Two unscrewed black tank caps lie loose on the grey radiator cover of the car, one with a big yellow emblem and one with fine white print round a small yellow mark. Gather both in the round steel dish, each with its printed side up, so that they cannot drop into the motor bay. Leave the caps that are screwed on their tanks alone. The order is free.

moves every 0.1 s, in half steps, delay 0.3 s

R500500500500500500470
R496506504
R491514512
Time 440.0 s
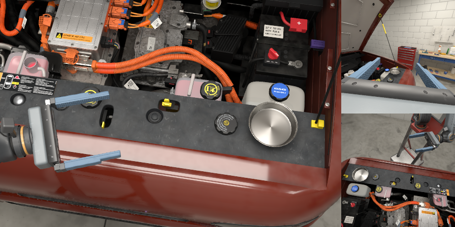C568 R468709330597507522521508403128e412634237

R481530527496496504500
R468548542492488508500
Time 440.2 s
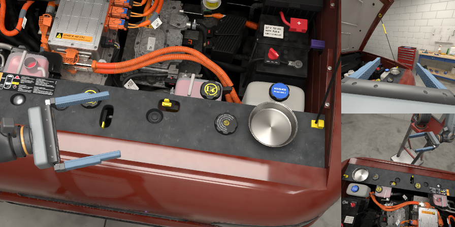C568 R468709330597507522521508403128e412634237

R459562552489482513500
R455568556485476519500
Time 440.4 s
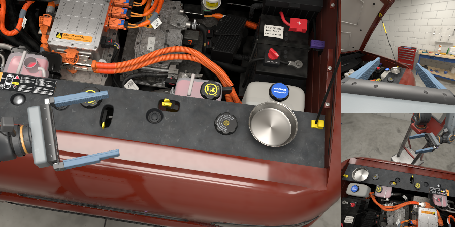C568 R468711331597507522521508403128e412634239

R457568558483472521500
R457566558481470521500
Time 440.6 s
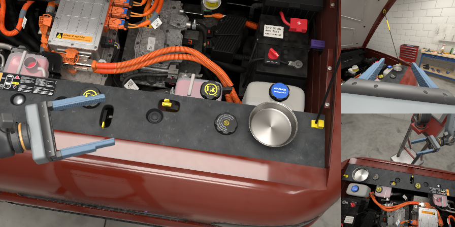C568 R463717337596512527526505404098e410636242

R457568558481470523500
R455568556481472523500
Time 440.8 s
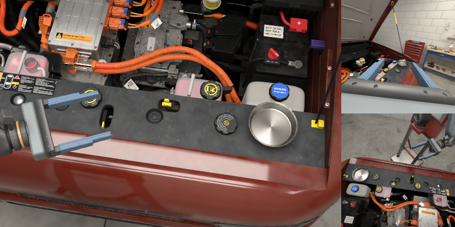C568 R460723341593518532532503405098e409636245

R457570558481472523500
R457570558481470523500
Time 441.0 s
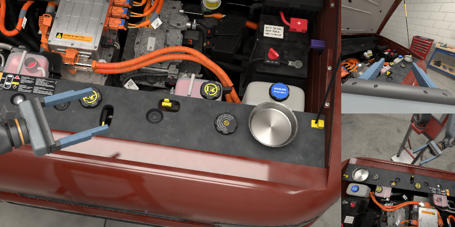C568 R455730347588527540541499409098e409637245

R459570556481470523500
R459572556481472521500
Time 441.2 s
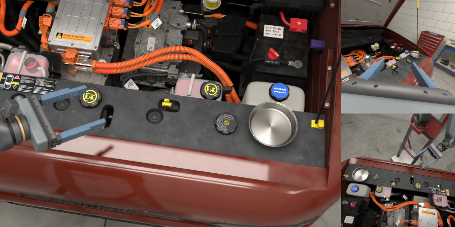C568 R450739355579539547552496415098e409637247

R461572556483472521500
R463574554483472523500
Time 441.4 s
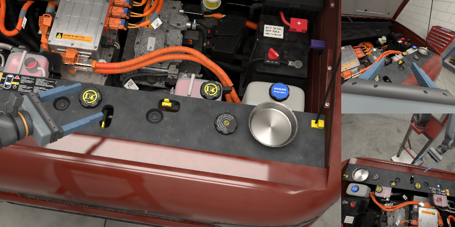C568 R445746361570548552562495421098e409638249

R467576554481470523500
R469582555481470521500
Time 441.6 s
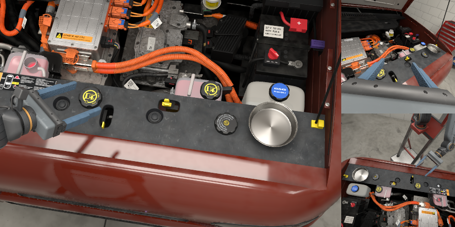C568 R442752365564555554567494426098e409639252

R478580547485476519500
R484576539489484513500
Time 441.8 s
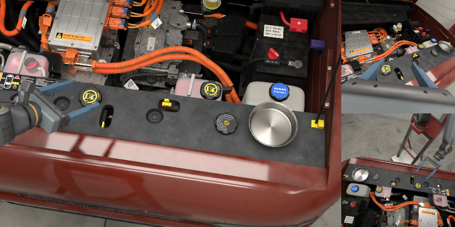C568 R437762372551565556577496436098e410641256

R493560528496490508500
R497540518498496504500
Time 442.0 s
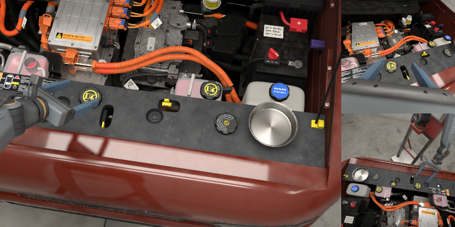C568 R434771378540572557583498444098e412644262

R502520506
hold
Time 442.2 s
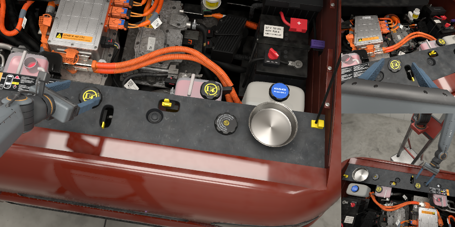C568 R432778382534576556586499448098e413648268

hold
hold
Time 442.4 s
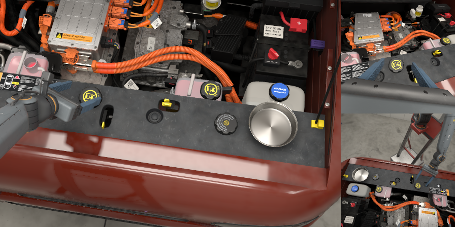C568 R432781383533576556586500449098e413650271

R500500500
hold
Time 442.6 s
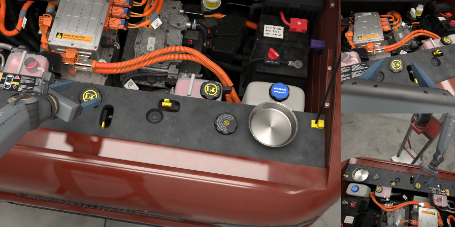C568 R432782383533576556586500449098e413651272

hold
R500502502
R502510506
R505522512
R507540520
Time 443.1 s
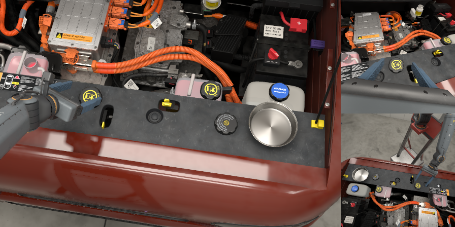C568 R432782383533576556586500449098e413651272

R509554524
R507554518
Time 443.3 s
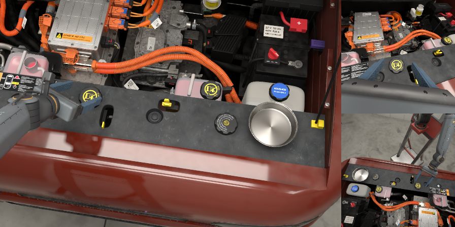C568 R433784384533576556586500449098e413651273

R505544510
R504530506
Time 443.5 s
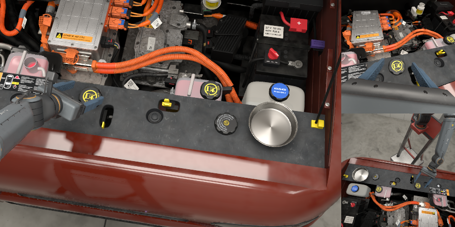C568 R433788387533576556586500449098e413654276

R504520504500498500460
R502510502500498500460
